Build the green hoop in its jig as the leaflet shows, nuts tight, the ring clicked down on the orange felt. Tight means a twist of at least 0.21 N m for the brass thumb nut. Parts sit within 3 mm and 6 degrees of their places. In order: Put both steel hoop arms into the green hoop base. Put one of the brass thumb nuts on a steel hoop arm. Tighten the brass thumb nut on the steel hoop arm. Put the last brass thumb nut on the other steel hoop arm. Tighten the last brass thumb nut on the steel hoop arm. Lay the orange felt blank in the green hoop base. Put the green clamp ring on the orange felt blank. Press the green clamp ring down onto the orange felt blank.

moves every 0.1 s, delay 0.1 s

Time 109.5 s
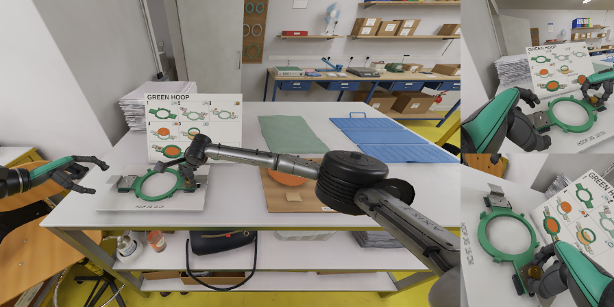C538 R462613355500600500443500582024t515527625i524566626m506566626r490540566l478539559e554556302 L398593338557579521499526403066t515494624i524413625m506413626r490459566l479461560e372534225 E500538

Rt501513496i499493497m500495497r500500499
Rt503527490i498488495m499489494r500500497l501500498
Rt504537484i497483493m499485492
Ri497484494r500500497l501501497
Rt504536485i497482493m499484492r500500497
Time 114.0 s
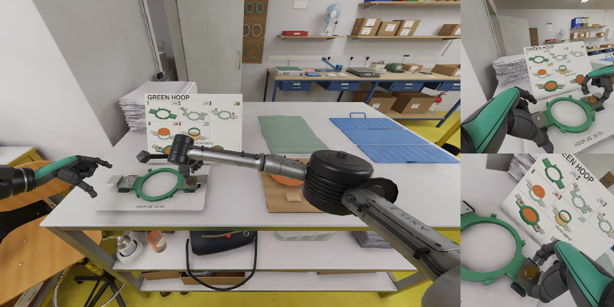C538 R465607355499600500488500599044t515517624i524576625m506576625r490541566l479539560e550555302 L403593338556580520498526403055t515502625i515408625m507456575r490459566l479461560e372534226 E500538

R544473495502500506500e554495497 L555499501499505506500t500497498i500512500
R548476494502500506500e556496492 L558498501499505507500t500492500i500505500
R550483493502501506500e557498487 L558499501499505507500t500489500i500505500
R551490493501501507500e558500481 L557500501500505506500t500498500i500501500
R552496493501500507500e556501476 L556500502500505506500t500498500i500507500m500500499r500500499l500500499
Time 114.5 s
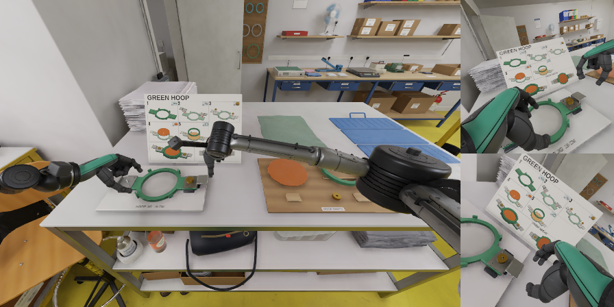C538 R486595352488599505489494599044t515517624i524576625m506576625r490541566l479539560e576552299 L429594338549586514487524404036t515490625i515422625m507456575r490459566l479461560e371534232 E500538

R553499493502500506500e555501470 L556499502500505506500t500499500i500501500r500501500l501500500
R554500493502500506500e551500466 L556499502499504507500t500496500
R553500493502501506500e548497462 L556498502500504507500t500496500r500500501
R553501493501501506500 L557499502500505506500t500499500i500501500e515530541
R552500493501500506500 L557499501500505506500t500494499i500507499m500500499r500499499l500499499e520531543
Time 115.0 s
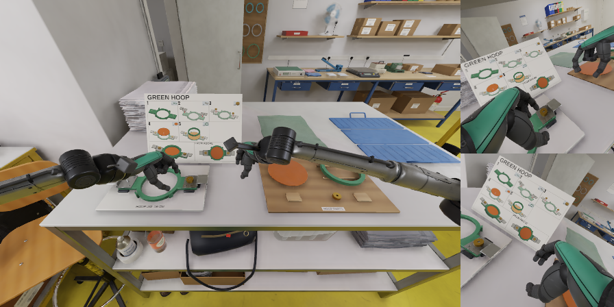C538 R512594349477597509491489599044t515517624i524576625m506576625r490541566l479539560e604552283 L458593338540591510476521405031t515486625i515424625m507456574r490460566l479461560e374545249 E500538

R552501493502500506500 L556500501499505506500t500499500i499500500m499500500r500500499l500499500e526529546
R552501493502500506500 L556499501500505507500t500498500i500497500m500500501e531524547
R552500493502500506500 L557499501500505507500m500500501r500500501l500500501e536520547
R552500493502501507500 L557499501500504506500i500498500
R552500493502501507500 L557500501499504506500
